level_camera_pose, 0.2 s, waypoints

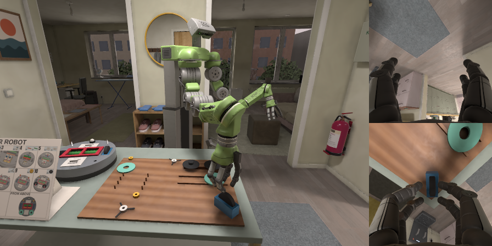R 129 389 521, -1 100 1, 79 0 61, 29, tips 19 -23 146, 18 22 146, -18 22 146, -18 -23 146. L 756 435 1446, 29 90 -32, 74 0 67, 126, tips 18 74 147, 18 -74 147, -18 -74 147, -18 74 147. Base. Camera 506, 0 31 95, 100 1 0
R532597380499600501579500561029t500500500i500500500m500500500r500500500 L689609611529590468574500567126t500500500i500500500m500500500r500500500 B500500500

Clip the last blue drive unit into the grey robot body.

R536601378499600500579501561029i500500501 L689609611529590468574500568126
